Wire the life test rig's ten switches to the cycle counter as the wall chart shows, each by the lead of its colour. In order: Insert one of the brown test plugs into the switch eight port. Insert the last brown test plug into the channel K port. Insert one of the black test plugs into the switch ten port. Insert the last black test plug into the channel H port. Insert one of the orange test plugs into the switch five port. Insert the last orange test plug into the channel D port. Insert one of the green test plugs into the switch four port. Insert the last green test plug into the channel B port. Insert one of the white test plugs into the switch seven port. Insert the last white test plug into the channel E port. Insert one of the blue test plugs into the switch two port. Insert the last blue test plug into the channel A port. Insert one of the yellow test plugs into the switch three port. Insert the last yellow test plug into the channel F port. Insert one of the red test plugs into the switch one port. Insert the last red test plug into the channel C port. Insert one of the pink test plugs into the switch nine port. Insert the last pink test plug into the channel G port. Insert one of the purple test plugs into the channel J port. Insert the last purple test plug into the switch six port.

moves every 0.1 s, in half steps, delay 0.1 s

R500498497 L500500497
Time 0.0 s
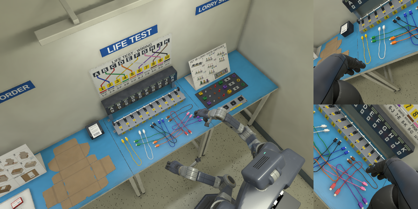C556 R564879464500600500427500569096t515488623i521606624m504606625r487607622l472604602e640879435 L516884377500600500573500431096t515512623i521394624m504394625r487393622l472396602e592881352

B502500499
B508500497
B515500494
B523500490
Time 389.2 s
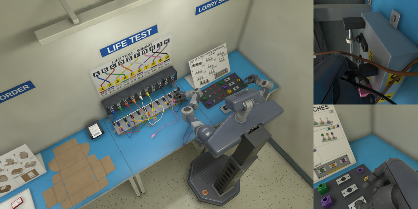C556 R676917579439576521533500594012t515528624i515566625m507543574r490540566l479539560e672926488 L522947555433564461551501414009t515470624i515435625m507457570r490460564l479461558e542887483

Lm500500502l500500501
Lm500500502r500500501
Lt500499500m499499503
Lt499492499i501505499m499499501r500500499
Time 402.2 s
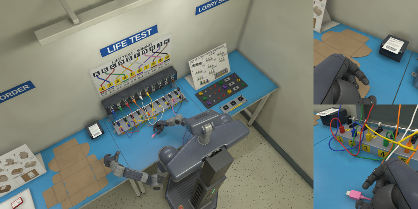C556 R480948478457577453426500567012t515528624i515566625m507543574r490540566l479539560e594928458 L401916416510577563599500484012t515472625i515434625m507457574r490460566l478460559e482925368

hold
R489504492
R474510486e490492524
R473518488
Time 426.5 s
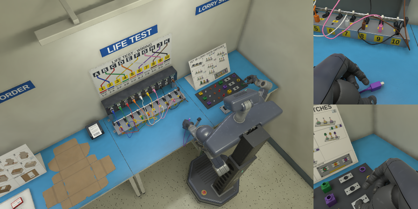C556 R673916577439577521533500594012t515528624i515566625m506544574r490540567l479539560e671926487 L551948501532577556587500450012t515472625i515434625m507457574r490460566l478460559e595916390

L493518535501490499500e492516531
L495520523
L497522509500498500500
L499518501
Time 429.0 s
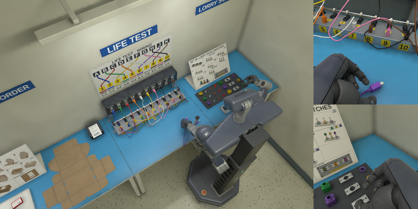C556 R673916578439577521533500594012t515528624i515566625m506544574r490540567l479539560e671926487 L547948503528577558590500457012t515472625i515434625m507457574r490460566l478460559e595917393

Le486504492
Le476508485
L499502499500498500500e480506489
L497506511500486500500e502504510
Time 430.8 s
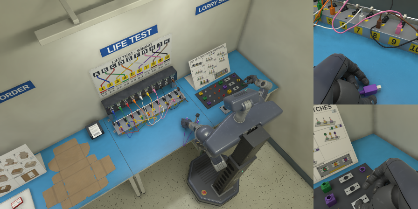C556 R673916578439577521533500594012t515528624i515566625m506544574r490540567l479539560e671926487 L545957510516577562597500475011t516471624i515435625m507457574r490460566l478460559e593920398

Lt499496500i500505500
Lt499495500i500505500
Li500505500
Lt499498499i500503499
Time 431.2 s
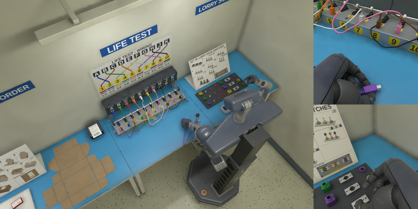C556 R673916578439577521533500594012t515528624i515566625m506544574r490540567l479539560e671926487 L546957510516577562597500475003t516467625i516441626m507457574r490460566l478460559e593920398

Lt500491497i501509497m500500498r500499498l501500499
Lt501485494i503514494m500500497r500500497l501500497
Lt500490497i501508497m500500497
Lt500493498i501506498m500500497r500500497
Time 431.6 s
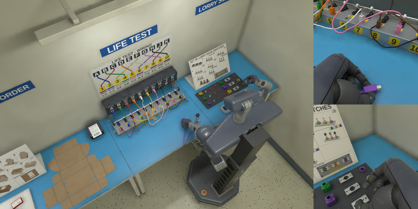C556 R673916578439577521533500594012t515528624i515566625m506544574r490540567l479539560e670926487 L546957510516577562597500475001t516465624i516442625m507457572r491460564l479460558e593920398

Lm500500497r500500497l500500498
Li501507498m500500497l500500498
Lm500500497r500500497l500500498
Lm500500497l500499498
L499498499
L499488499m500500497r499499498l500499498
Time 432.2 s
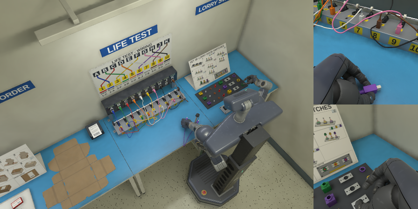C556 R673916578439577521533500594012t515528624i515566625m506544574r490540567l479539560e671926487 L545957510516577562597500475001t516465624i516442625m507456567r491460560l479460554e593920398

L499476499
L499462496
L493450493501498499500m500499499r500499499l500499499
L477438486500496500500
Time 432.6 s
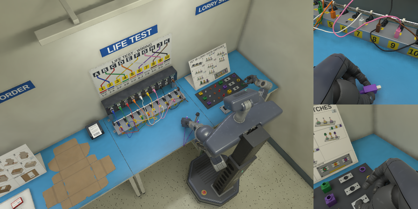C556 R673916578439577521533500594012t515528624i515566625m506544574r490540567l479539560e671926487 L545952510516577562597500475001t515465624i516442625m507456564r490459558l478459552e593920398

L459428479500494500500
L446428472500490500500r500499499
L437432470500490500500
L436438468500490500500
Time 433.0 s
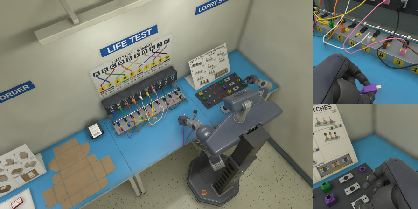C556 R673916578439577521533500594012t515528624i515566625m506544574r490540567l479539560e670926487 L537937506512577563598500481002t515465624i516442625m507455564r490458557l478458552e590922400

L440444469500492500500
L452454475500494500500
L463466481500496500500
L479482487
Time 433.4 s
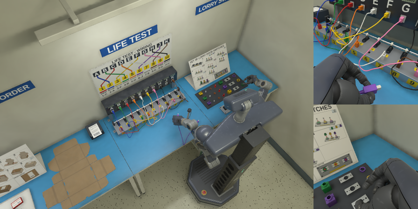C556 R673916578439577521533500594012t515528624i515566625m506544574r490540567l479539560e671926487 L524924500509577564599500486002t515465624i516442625m507455564r490458557l478458552e582926406

L494492494
L500498497
hold
hold
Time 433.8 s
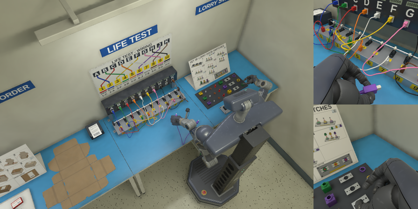C556 R673916578439577521533500594012t515528624i515566625m506544574r490540567l479539560e670926487 L522922499508577564599500487002t515465624i516442625m507455564r490458557l478458552e580927407

hold
B500497500
B500486500
B500471500
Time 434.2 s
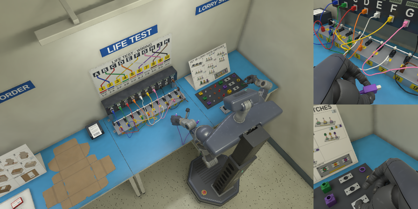C556 R673916578439577521533500594012t515528624i515566625m506544574r490540567l479539560e671926487 L522922499508577564599500487002t515465624i516442625m507455564r490458557l478458552e580927408

B500460500
B500455500
B500456500
B500464500
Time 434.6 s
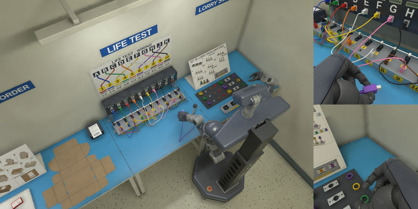C556 R690916588439577521533501594012t515528624i515566625m506544574r490540567l479539560e685926496 L538922509508577564599500487002t515465624i516442625m507455564r490458557l478458552e594927416

B500479500
hold
hold
hold
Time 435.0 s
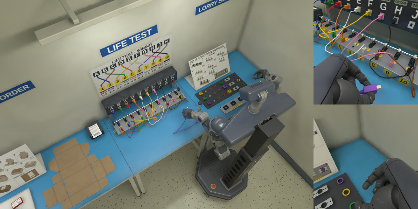C556 R696916591439577521533501594012t515528624i515566625m506544574r490540567l479539560e693926501 L545922513508577564599500487002t515465624i516442625m507455564r490458557l478458552e603927421

hold
hold
hold
hold
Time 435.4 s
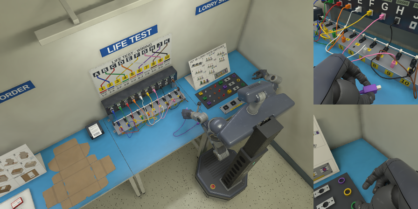C556 R696916591439577521533500594012t515528624i515566625m506544574r490540567l479539560e693926501 L544922513508577564599500487002t515465624i516442625m507455564r490458557l478458552e602927421

hold
hold
L497498500
L490494518499494496500
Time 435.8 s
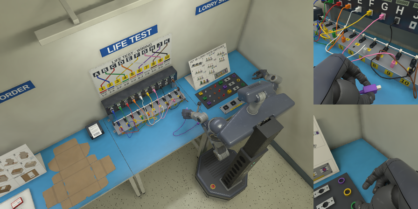C556 R696916591439577521533500594012t515528624i515566625m506544574r490540567l479539560e693926501 L544922513508577564599500487002t515465624i516442625m507455564r490458557l478458552e602927421

L479490536496488493500
L469488546494480492500t501493498i501508498r500499500
L465486550494474489500t502491497i502510497r500499499e345496569
L462482556494470489500t502489497i502512496m500500499e371478589
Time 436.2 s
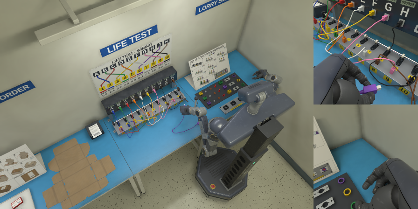C556 R696916591439577521533500594012t515528624i515566625m506544574r490540567l479539560e693926501 L539920521505578562600495499002t515465624i516442626m507455564r490458557l478458552e581930429

L458478571497460492500t502487496i502513495l500500499e396464609
L454478584500452497500t501486495i502515494
L451484590503450508500t502484494i503516493
L450490591504454516500i503515494
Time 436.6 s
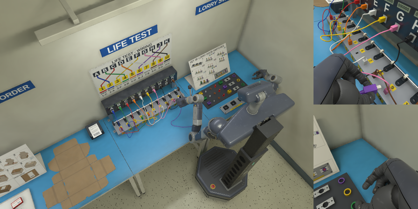C556 R696916591439577521533500594012t515528624i515566625m506544574r490540567l479539560e693926501 L529916539488579560595491531001t516465624i516443625m507455563r490457556l478458551e557923452

L449496590503468517500
L449498587502480513500
L450500580e485446561
L454502567501498501500e486452548
